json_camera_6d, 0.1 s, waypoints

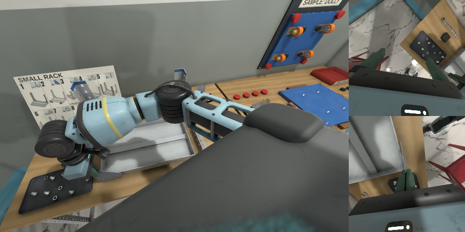R -283 204 463, 2 71 70, 23 68 -70, 2. L -537 228 245, -25 44 86, 69 -55 48, 110. Base. Head -32 49. Camera 576, 0 -66 -75
{"right": {"position": [-0.283, 0.204, 0.463], "rotation": [0.972, -0.180, 0.152, 0.235, 0.676, -0.699], "gripper": 0.002}, "left": {"position": [-0.537, 0.228, 0.245], "rotation": [-0.684, -0.710, 0.164, 0.686, -0.551, 0.475], "gripper": 0.110}, "base": [0.000, 0.000, 0.000], "head": [-0.560, 0.850]}

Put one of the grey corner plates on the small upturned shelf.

{"right": {"position": [-0.279, 0.210, 0.476], "rotation": [0.975, -0.171, 0.142, 0.221, 0.677, -0.702], "gripper": 0.000}, "left": {"position": [-0.537, 0.229, 0.245], "rotation": [-0.684, -0.710, 0.168, 0.687, -0.549, 0.476], "gripper": 0.110}, "base": [0.000, 0.000, 0.000], "head": [-0.550, 0.850]}
